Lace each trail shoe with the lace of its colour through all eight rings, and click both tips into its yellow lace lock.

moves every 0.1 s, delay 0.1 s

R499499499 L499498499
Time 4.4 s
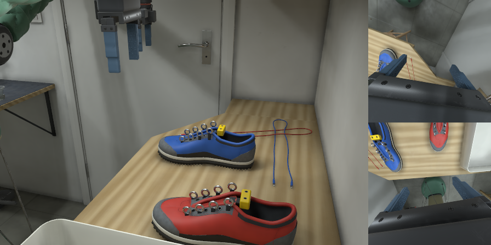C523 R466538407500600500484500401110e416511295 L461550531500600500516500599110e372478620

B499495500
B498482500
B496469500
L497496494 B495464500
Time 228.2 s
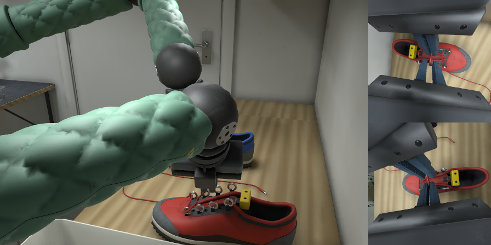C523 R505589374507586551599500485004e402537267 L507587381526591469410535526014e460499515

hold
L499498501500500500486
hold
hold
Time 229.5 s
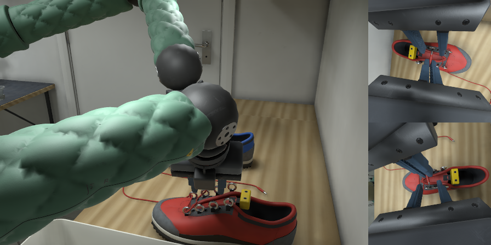C523 R505589373507586550599500485036e402537267 L507587381526592470410535526004e460499515

R493502476497500500500e493499494 L501504502508496498500
R495502480498500501500 L501507501508497498500
R496502487498500501500 L502509500506498498500
R498501496 L503508501504499499500
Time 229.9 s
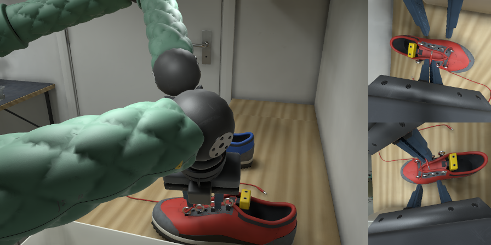C523 R503590363507588547599500484036e397536263 L508590381530593481409534525004e460496508

L501505501
hold
hold
L499498500
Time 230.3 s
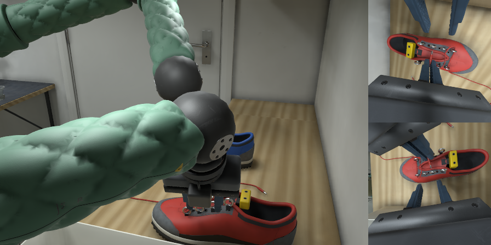C523 R503590363507588546599500485036e396536263 L509593381530594483409534525004e461497506

hold
hold
R500500502500501500478 L499500501498500500500
R501501504 L500501501496501501500
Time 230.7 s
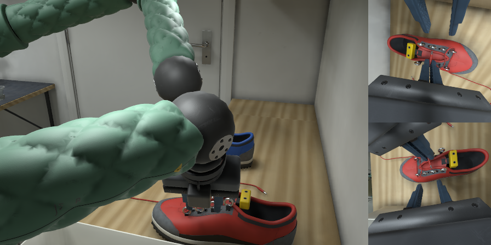C523 R503590363507588546599500484036e396536263 L509593380530594483409534525004e461497505

R502503506 L501502500494503502500
R503504507 L501503500493504502500
R503506507 L500504499492503502500
R503506506 L500504498491503502500
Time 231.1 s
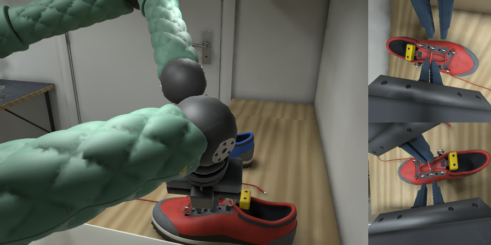C523 R504593365507588546599501484014e398537264 L509594380527593473410534526004e462501510

R504506506 L500503495493503502500
R504505506 L499502494495502501500
R503506505500500499500 L498501493497501500500
R502506505 L497500493
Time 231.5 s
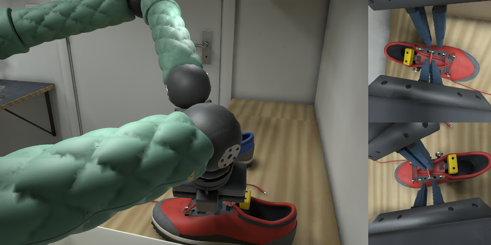C523 R506596367507588546599500484014e400538266 L510596378523590464410534526004e463507514

R502504504 L497500493e504507487
R502502503 L498501495e503505489
R501501502 L499500497
hold
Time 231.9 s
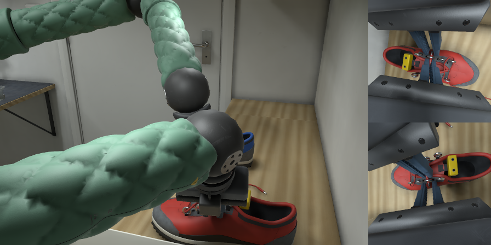C523 R507598368508588547599500484014e401540267 L509597375523590464410534526004e463508511

R499499502
R499498502499500500486
Re507500506
R499498501500500500500
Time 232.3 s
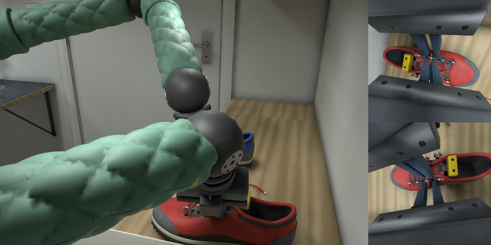C523 R507599368508589546599500484014e402540267 L509597374524590464410534526004e463507511

hold
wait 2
L499499501500500500510
hold
hold
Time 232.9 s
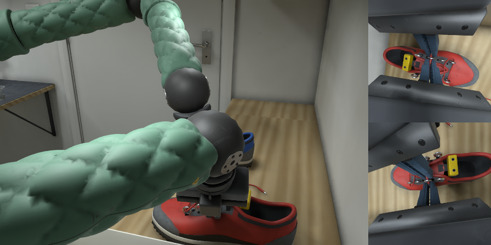C523 R507599368508588546599500484004e402539267 L509597374524590463410534526004e463508511

hold
hold
hold
hold
R499499499499501500500 L498495502
